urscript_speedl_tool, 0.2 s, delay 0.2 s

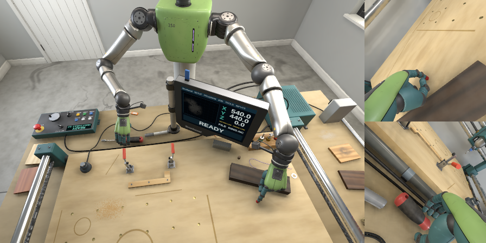R -304 862 550, -13 99 -7, 12 -5 -99, 46, tips 15 16 124, 21 77 125, 4 77 125, -12 78 122, -27 80 110. L 339 790 268, 4 100 7, 29 -8 95, 0, tips 33 -78 95, 29 -111 121, 6 -40 64, -10 -38 59, -22 -37 54. Camera 884, -1 79 61, 100 1 0

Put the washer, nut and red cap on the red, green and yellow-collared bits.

speedl(in_tool([0.000, 0.000, 0.000, 0.00, 0.00, 0.00]), a=5) # right
rq_move(132) # right
set_thumb([0.000, 0.000, 0.000]) # right
set_index([0.000, 0.000, 0.000]) # right
set_middle([0.000, 0.000, 0.000]) # right
set_ring([0.000, 0.000, 0.000]) # right
set_little([0.000, 0.000, 0.000]) # right
speedl(in_tool([0.000, 0.001, -0.011, 0.00, 0.00, 0.00]), a=5) # left
rq_move(255) # left
set_thumb([0.000, 0.000, 0.000]) # left
set_index([-0.001, -0.002, -0.006]) # left
set_middle([0.000, 0.000, 0.000]) # left
set_ring([0.000, 0.000, 0.000]) # left
set_little([0.000, 0.000, 0.000]) # left
